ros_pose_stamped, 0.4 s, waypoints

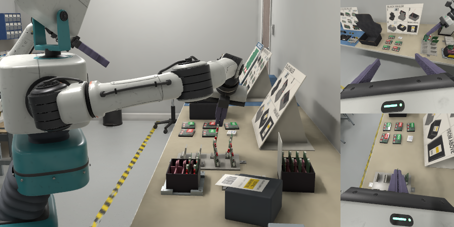R 588 67 127, 14 60 -79, 89 -42 -16, 1. L 264 387 316, 79 -5 -61, -6 -100 0, 128. Base. Camera 16 -1184 474, 30 93 -22, 95 -31 -2
right_pose: {position: {x: 0.5885, y: 0.0670, z: 0.1270}, orientation: {x: -0.811, y: -0.485, z: -0.227, w: 0.234}}
right_gripper: {position: 0.0013}
left_pose: {position: {x: 0.2641, y: 0.3866, z: 0.3164}, orientation: {x: 0.898, y: -0.026, z: 0.439, w: 0.014}}
left_gripper: {position: 0.1280}
base: {forward: 0.0000, left: 0.0000, turn_left: 0.000}

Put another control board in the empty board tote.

right_pose: {position: {x: 0.5733, y: 0.0480, z: 0.1698}, orientation: {x: -0.811, y: -0.487, z: -0.228, w: 0.229}}
right_gripper: {position: 0.0000}
left_pose: {position: {x: 0.2641, y: 0.3867, z: 0.3164}, orientation: {x: 0.898, y: -0.026, z: 0.439, w: 0.014}}
base: {forward: -0.0001, left: 0.0000, turn_left: 0.000}
